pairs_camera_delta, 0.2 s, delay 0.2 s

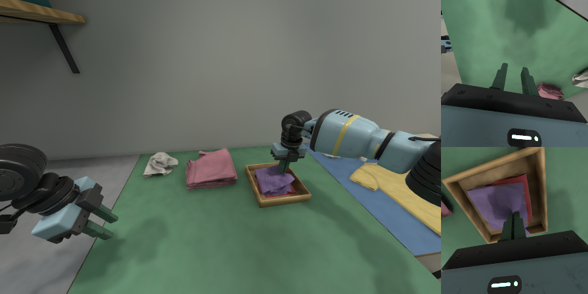R 251 94 596, 1 83 55, 99 -6 8, 2. L -270 192 356, 28 74 61, -27 -55 79, 30. Base. Head -6 34. Camera 499, 0 -82 -57

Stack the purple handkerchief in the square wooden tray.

R: position x=+11 y=+24 z=+18 rotation rx=+0.4 ry=+0.9 rz=+0.0 grip=-1 | L: position x=+0 y=+0 z=+0
